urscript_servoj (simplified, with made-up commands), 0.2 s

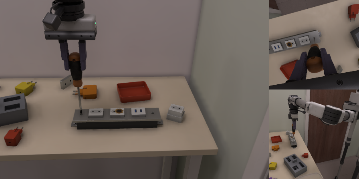R joints -58 99 82 110 79 95 108, 700 23 197, 0 1 -100, -34 94 1, 28. Torso joints 552. Base. Camera 208 -280 474, 81 24 -53, 30 -95 2
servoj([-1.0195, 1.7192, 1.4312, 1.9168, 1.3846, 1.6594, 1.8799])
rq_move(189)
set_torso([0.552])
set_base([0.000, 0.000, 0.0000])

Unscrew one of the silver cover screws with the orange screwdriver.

servoj([-1.0254, 1.7428, 1.4597, 1.9164, 1.3644, 1.6122, 1.3704])
rq_move(212)
